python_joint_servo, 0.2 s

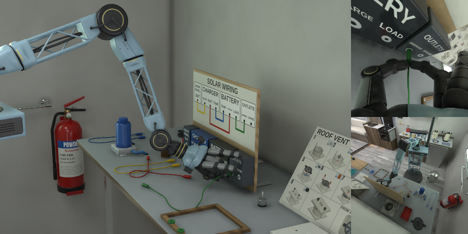R joints 9 66 -16 102 21 -42 53, 821 -391 60, 66 -57 -49, -17 -75 65, 1, tips 0 -15 157, 30 119 162, 0 10 159, -30 119 162. Torso joints 660. Camera -489 -1793 780, 59 77 -25, 79 -61 0
arm.servo_j([0.155, 1.146, -0.284, 1.772, 0.359, -0.736, 0.918])
arm.gripper.move(0.001)
arm.move_thumb(0.000, -0.015, 0.157)
arm.move_index(0.030, 0.119, 0.162)
arm.move_middle(0.000, 0.010, 0.159)
arm.move_ring(-0.030, 0.119, 0.162)
torso.move(0.660)

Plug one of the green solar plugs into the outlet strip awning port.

arm.servo_j([0.153, 1.154, -0.286, 1.747, 0.369, -0.720, 0.911])
arm.gripper.move(0.000)
arm.move_thumb(0.000, -0.004, 0.151)
arm.move_index(0.030, 0.111, 0.168)
arm.move_middle(0.000, -0.009, 0.148)
arm.move_ring(-0.030, 0.111, 0.168)
